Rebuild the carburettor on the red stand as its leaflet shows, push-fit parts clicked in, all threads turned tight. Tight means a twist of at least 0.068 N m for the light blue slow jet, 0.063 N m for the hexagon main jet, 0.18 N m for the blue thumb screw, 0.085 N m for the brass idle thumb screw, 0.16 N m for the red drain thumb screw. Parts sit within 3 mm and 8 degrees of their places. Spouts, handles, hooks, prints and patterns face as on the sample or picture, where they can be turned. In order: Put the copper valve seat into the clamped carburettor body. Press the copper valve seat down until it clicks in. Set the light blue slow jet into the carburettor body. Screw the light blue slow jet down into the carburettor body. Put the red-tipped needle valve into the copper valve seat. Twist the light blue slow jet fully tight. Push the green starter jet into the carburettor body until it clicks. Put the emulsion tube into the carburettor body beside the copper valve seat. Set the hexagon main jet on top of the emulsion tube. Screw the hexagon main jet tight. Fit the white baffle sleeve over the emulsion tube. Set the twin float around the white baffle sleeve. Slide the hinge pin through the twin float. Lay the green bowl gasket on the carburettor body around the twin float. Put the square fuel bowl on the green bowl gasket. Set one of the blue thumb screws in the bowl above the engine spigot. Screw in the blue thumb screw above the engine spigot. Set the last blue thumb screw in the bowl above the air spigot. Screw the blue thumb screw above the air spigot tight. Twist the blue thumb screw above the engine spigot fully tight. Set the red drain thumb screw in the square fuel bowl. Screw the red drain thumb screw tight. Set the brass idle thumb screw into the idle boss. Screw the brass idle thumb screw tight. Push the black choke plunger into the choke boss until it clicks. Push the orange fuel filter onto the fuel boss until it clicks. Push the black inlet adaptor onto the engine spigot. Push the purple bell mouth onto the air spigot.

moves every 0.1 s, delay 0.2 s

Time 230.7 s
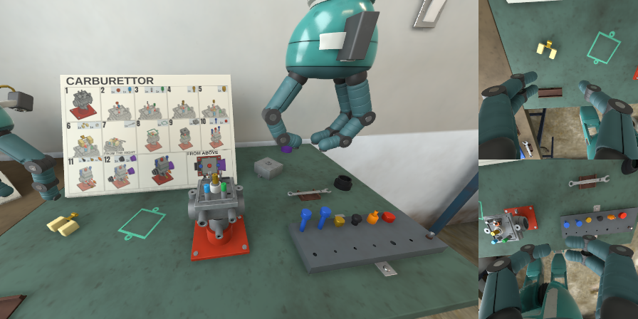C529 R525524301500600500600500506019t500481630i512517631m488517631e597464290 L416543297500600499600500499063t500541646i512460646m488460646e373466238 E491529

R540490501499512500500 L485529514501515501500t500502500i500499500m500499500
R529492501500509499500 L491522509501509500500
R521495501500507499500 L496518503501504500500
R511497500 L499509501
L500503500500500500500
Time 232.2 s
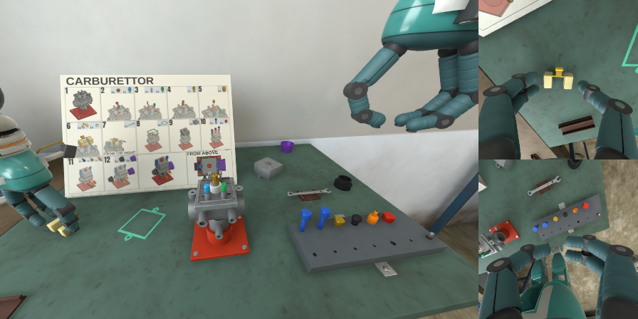C529 R548518302500600500598500481019t500481630i512517631m488517631e618458274 L409566304500600500595500470060t500539645i512462646m488462646e376479243 E491529

L500501500
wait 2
Lt500495500i500505500m500505500
hold
Lt500495500i500505500m500505500
Lt500495500i500505500m500505500
Lt500495500i500505500m500505500
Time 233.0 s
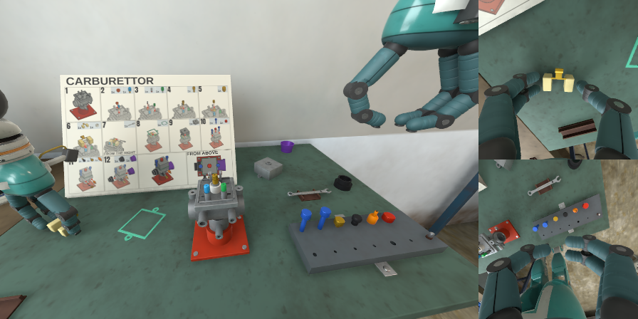C529 R548518302500600500598500481019t500481630i512517631m488517631e618458274 L409568304500600500595500470054t500536645i512465647m488465647e376480243 E491529

Lt500495500i500505500m500505500
Lt500495500i500505500m500505500
Lt500499500i500501500m500501500
Lt500496499i500503499m500503499
Lt500492498i500505499m500505499
L500497500t500491498i500507499m500507499
L500492500t500490498i500507499m500507499
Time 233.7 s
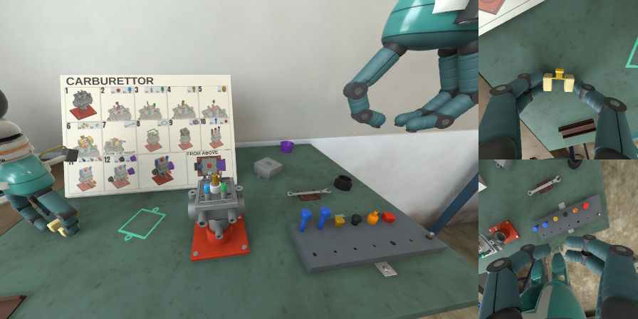C529 R548518302500600500598500481019t500481630i512517631m488517631e618458274 L409568304500600500595500470044t500531646i512470647m488470647e376480243 E491529

L505485500500499500500
L513479499500498500500
L524475498500496500500
L536474497500494500500
L543475497500493500500
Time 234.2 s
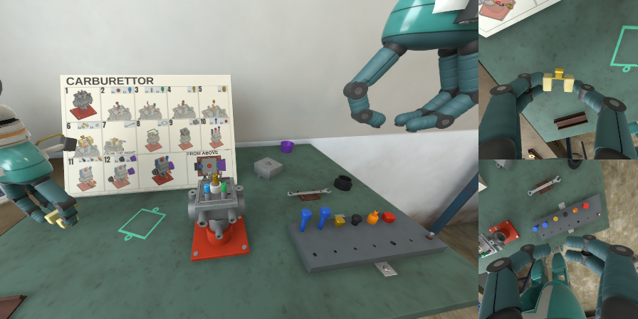C529 R548518302500600500598500481019t500481630i512517631m488517631e618458274 L413561303500600500596500472043t500530645i512470647m488470647e376477243 E491529

L546475498499493500500
L546476498499493500500
L546476497500492500500e518490521
L546475497500492500500
L545475497499493500500
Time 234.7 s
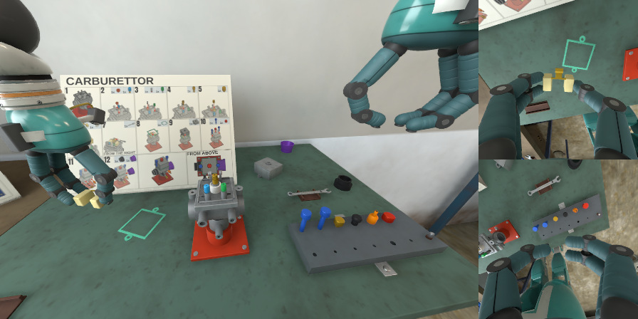C529 R548518302500600500598500481019t500481630i512517631m488517631e618458274 L436547302500600500599500485043t500530645i512470647m488470647e382473251 E491529

L546475497499493499500
L545475497500492499500
L545476497500492500500
L546476497500493500500
L547475497500493499500
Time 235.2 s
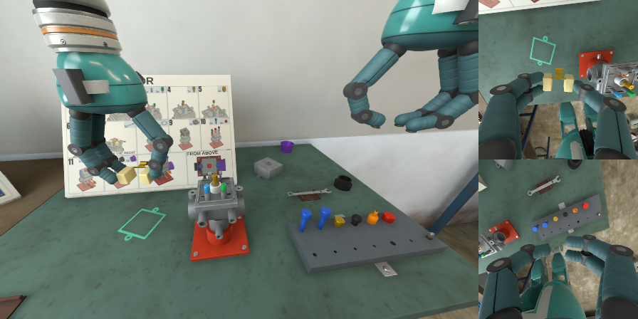C529 R548518302500600500598500481019t500481630i512517631m488517631e618458274 L461533301500600500600500500043t500530645i512470647m488470647e395468263 E491529

L546477498500492500500
L541488498499493500500
L533506498500495500500
L521518498500497499500
L509521500
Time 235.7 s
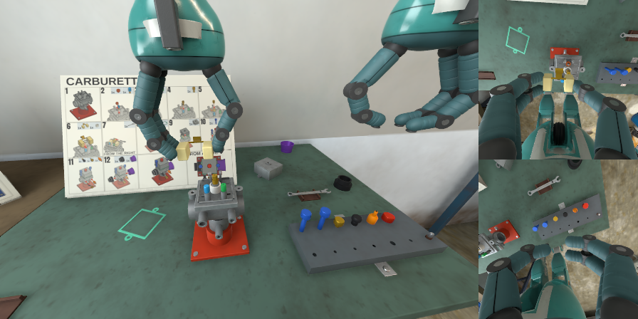C529 R548518302500600500598500481019t500481630i512517631m488517631e618458274 L485524300500600500599500513043t500530645i512470647m488470647e413464274 E491529

L501515500
L500507500
hold
hold
hold
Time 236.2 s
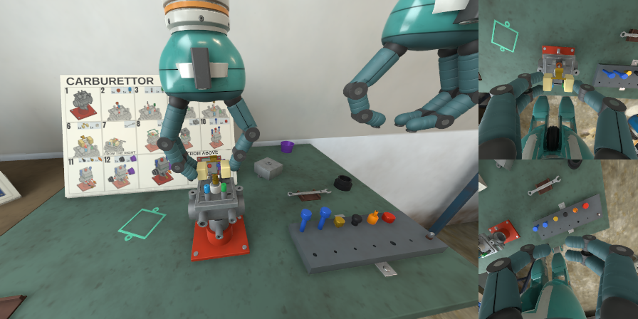C529 R548518302500600500598500481019t500481630i512517631m488517631e618458274 L489531300500600500599500515043t500530645i512470647m488470647e418468276 E491529

hold
L500501500
L500503502
L500504502500499500500
L500504502
L499505502
L499505501
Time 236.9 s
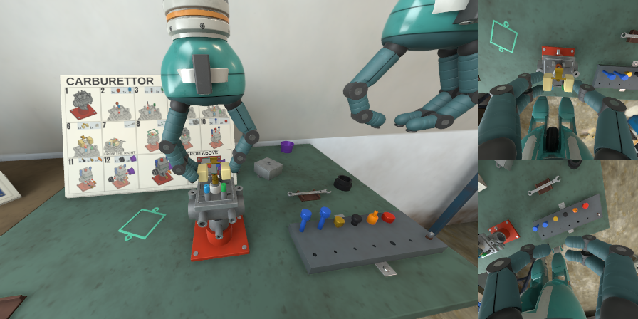C529 R548518302500600500598500481019t500481630i512517631m488517631e618458274 L489532300500600500599500516043t500530645i512470647m488470647e418469276 E491529

L500505500
L501505500
L500505500
L500505500
L500504500
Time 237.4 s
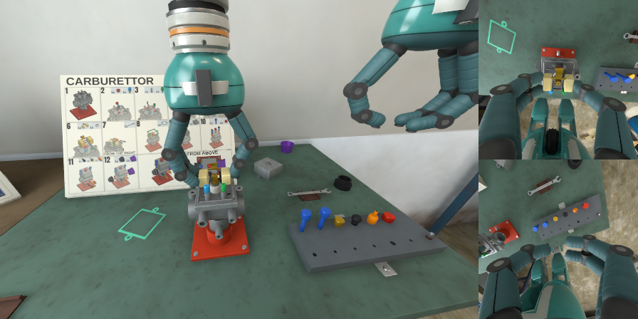C529 R548518302500600500598500481019t500481630i512517631m488517631e618458274 L489535301500600500599500516043t500530645i512470647m488470647e418470276 E491529

L500504500
L500504500
L500504500
L500503500
L500503500
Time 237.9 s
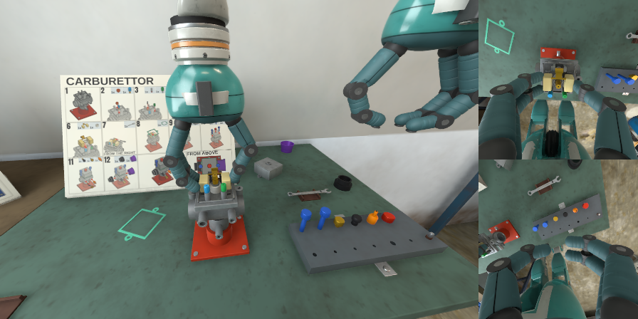C529 R548518302500600500598500481019t500481630i512517631m488517631e618458274 L489537301500600500599500516043t500530645i512470647m488470647e418472276 E491529

L500504500
L500504500
L500503500
L500500500
hold
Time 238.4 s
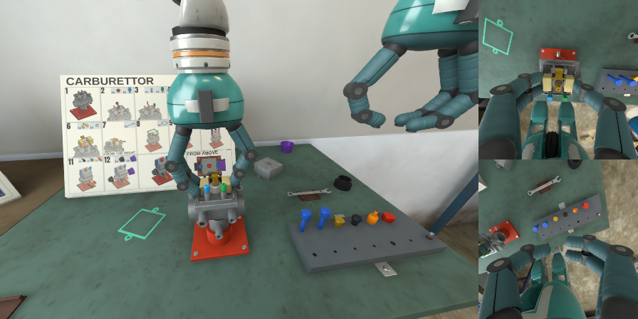C529 R548518302500600500598500481019t500481630i512517631m488517631e618458274 L489539301500600500599500516043t500530645i512470647m488470647e419473276 E491529

hold
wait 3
Lt500493499i500506499m500506499
Lt500497500i500502500m500502500
Lt500501500i500499500m500499500
Lt500502500i500498500m500498500
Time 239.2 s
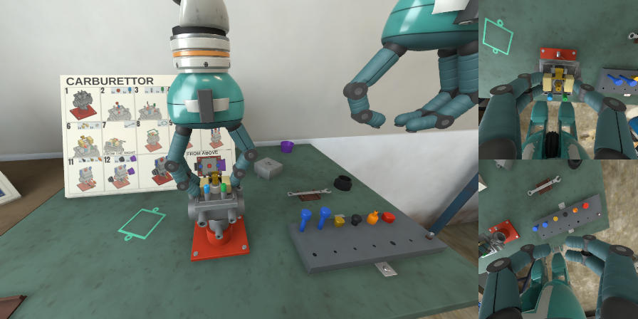C529 R548518302500600500598500481019t500481630i512517631m488517631e618458274 L489539301500600500599500516043t500530645i512470647m488470647e419473276 E491529

Lt500503500i500497500m500497500
Lt500504500i500496500m500496500
Lt500505500i500495500m500495500
hold
hold
hold
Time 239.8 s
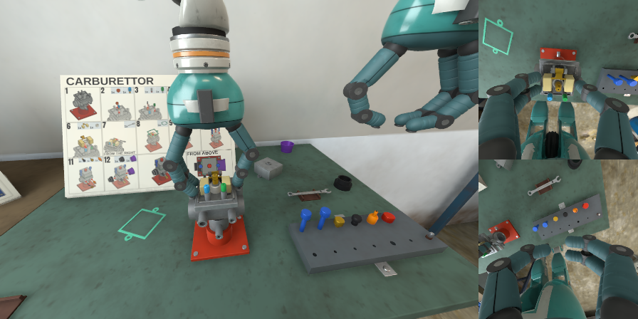C529 R548518302500600500598500481019t500481630i512517631m488517631e618458274 L489539301500600500599500516053t500536646i512465647m488465647e419473276 E491529

hold
L500497500
L500492500
L500486500
L500483500
L500488500
hold
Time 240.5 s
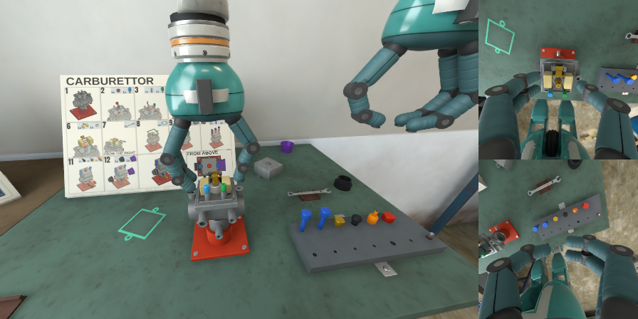C529 R548518302500600500598500481019t500481630i512517631m488517631e618458274 L489536301500600500599500516056t500537646i512464647m488464647e418471276 E491529

hold
hold
hold
R514515498500485500500t500501499i500499499m500499499 L484489496500497501500
R529531497500470500500t500505497i500496498m500496498 L468479491500493501500
R534536495500464500500t500502498i500498499m500498499 L459481487500492500500
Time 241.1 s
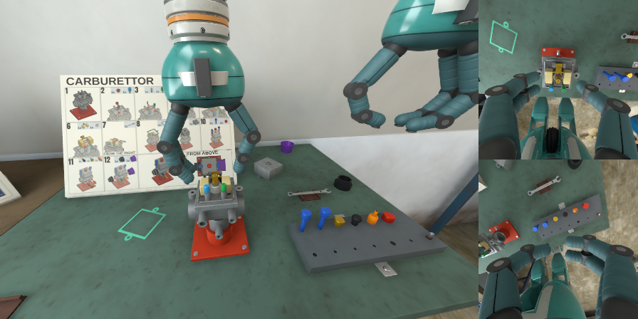C529 R548518302500600500598500481019t500481630i512517631m488517631e618458274 L489533301500600500599500516056t500537646i512464647m488464647e418469276 E491529

R534536495500463500500t500506497i500495498m500495498 L455488486500492500500
R534537496500463500500t500500501i500500501m500500501 L453492486499492500500
R534536496500463500500t500502500i500498500m500498500 L453492486499493500500
R534536496500463500500t500498502i500501501m500502501 L453492486499493501500
R534535496501464499500i500501501 L453492487500493501500
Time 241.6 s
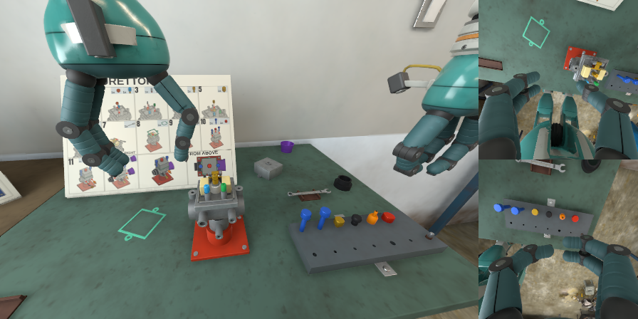C529 R565536300500600500590500543011t500486627i512514629m488513629e628462262 L467524294500600500596500530056t500537646i512464647m488464647e398464266 E491529

R530531497501468499500 L454492487500492500500
R524527497500474500500 L455492487499492500500
R514523498500484500500 L459493488499494501500e476488465
R506518499500493500500 L466495490500495501500
R501510501 L475496492500496500500
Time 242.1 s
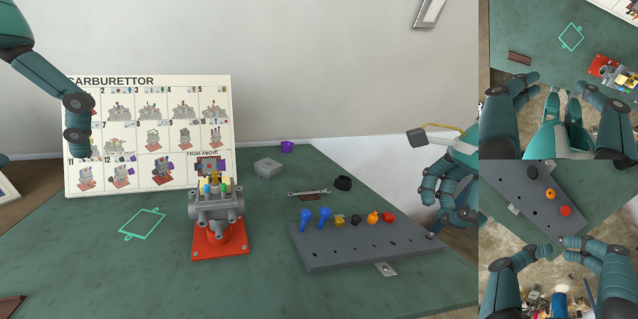C529 R582554298500600500550500587014t500484629i512515630m488515630e633464253 L442520286500600500590500543056t500537646i512464647m488464647e379460247 E491529

R500504500 L482497495499497500500
L490498498
hold
hold
hold
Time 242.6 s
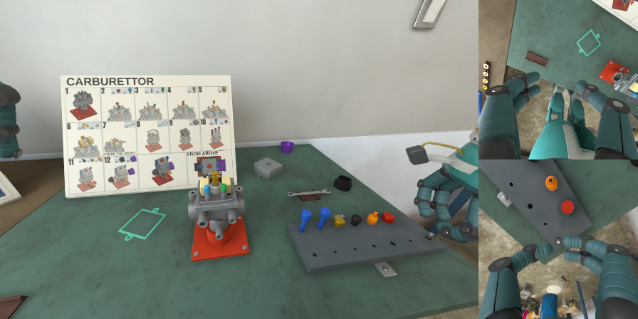C529 R583559298500600500544500590014t500484629i512515630m488515630e633466254 L430518283500600499587501549056t500537646i512464647m488464647e373457235 E491529

R500507501t500501500i500499500e498501504
R499515501t500503499i500498499m500499499
R499516500t500501500i500499500m500500501
R500512500t500502499i500499499m500499499
R500508500i500499500m500499500
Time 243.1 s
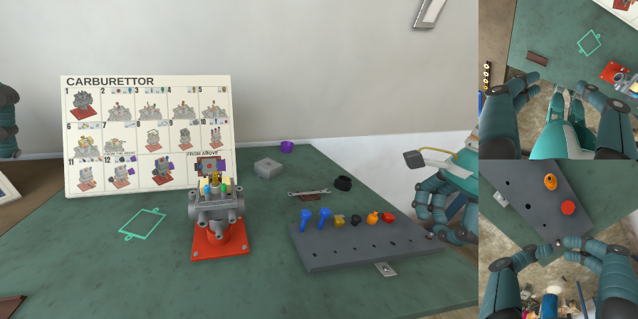C529 R583563298500600500544500590013t500485629i512514630m488515630e633467255 L430518283500600499587501549056t500537646i512464647m488464647e373457235 E491529

R500506500
Rm500499500
Rt500500501i500499501m500498501
Ri500499500m500499500
Rt500501500
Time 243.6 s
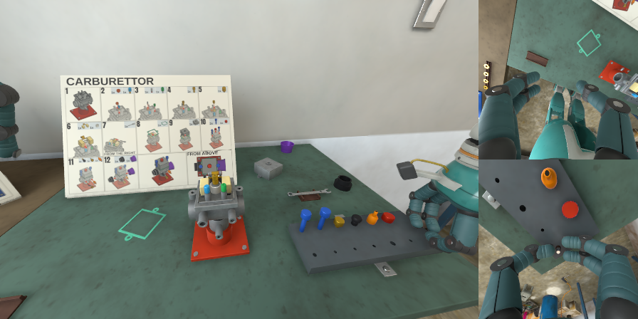C529 R583567298500600500544500590010t500487628i512513630m488514630e632469256 L430518283500600499587501549056t500537646i512464647m488464647e373457235 E491529

R500500500500500499500t500503500i500496500m500496500
Rt500504500i500495500
Rt500504501m500496501
Rt500504501i500495500m500495500
Rt500503500i500496500m500495500
Rt500501500m500495500
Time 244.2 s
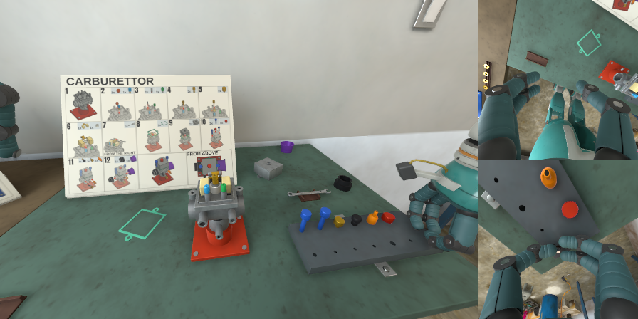C529 R583567298500600500544500590002t500490629i512508630m488510630e632470256 L430518283500600499587501549056t500537646i512464647m488464647e373457235 E491529

Rt500501498i500500499m500499498
Rm500499498
Rt500503498i500499499m500497498
hold
hold
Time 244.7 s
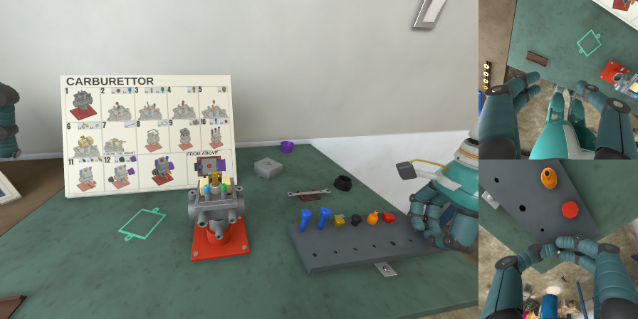C529 R583567298500600500544500590000t500491629i512505630m488508631e632469256 L430518283500600499587501549056t500537646i512464647m488464647e373457235 E491529

R500497500
R500495500
R500493500
R500493500
R500493500
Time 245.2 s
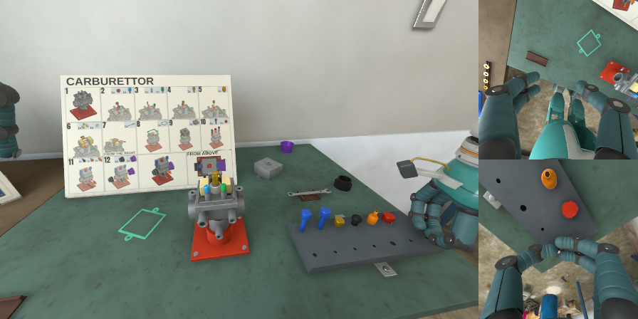C529 R583566298500600500544500590000t500491629i512504629m488508631e632469256 L430518283500600499587501549056t500537646i512464647m488464647e373457235 E491529

R500494500
hold
hold
hold
Ri500498500m500496498
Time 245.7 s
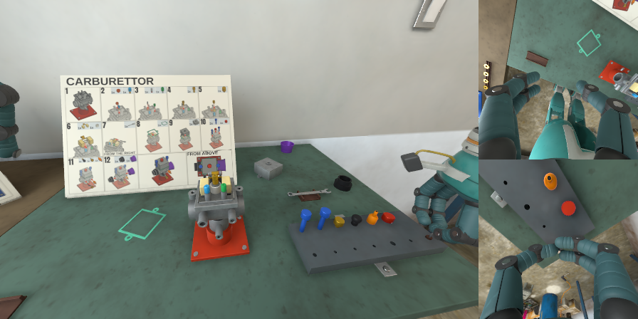C529 R583563298501600500544500590000t500491629i512504629m488508631e633467255 L430518283500600499587501549056t500537646i512464647m488464647e373457235 E491529

Ri500503502
hold
Ri500503502
Ri500503502
Ri500503502
hold
Ri500503502
Ri500503502
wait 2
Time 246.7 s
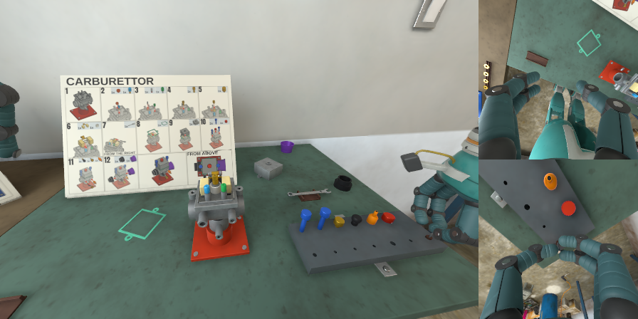C529 R583563298500600500544500590001t500491629i512510634m488508631e633467255 L430518283500600499587501549056t500537646i512464647m488464647e373457235 E491529

hold
Ri500503501
hold
hold
Ri500503501
Ri500503501
Ri500503501
Ri500503501
Ri500503501
Ri500503501
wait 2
R500496500
R500492500
